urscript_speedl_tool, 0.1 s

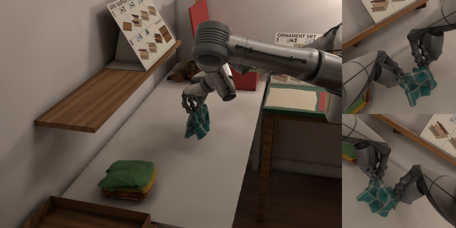R 94 692 1501, -9 98 -16, -99 -7 13, 0, tips 17 40 134, 26 53 135, 7 55 136, -11 52 131. L 70 692 1417, 2 98 20, 90 7 -42, 0, tips 17 -44 135, 26 -59 137, 6 -60 135, -11 -52 132. Base. Camera 888, -2 45 89, 100 4 0

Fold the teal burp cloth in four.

speedl(in_tool([0.000, 0.000, 0.000, 0.00, 0.00, 0.00]), a=5) # right
rq_move(255) # right
set_thumb([0.000, 0.000, 0.000]) # right
set_index([0.000, 0.000, 0.000]) # right
set_middle([0.000, 0.000, 0.000]) # right
set_ring([0.000, 0.000, 0.000]) # right
speedl(in_tool([0.000, 0.000, 0.000, 0.00, 0.00, 0.00]), a=5) # left
rq_move(255) # left
set_thumb([0.000, 0.000, 0.000]) # left
set_index([0.000, 0.000, 0.000]) # left
set_middle([0.000, 0.000, 0.000]) # left
set_ring([0.000, 0.000, 0.000]) # left
set_base([0.000, 0.000, 0.00])
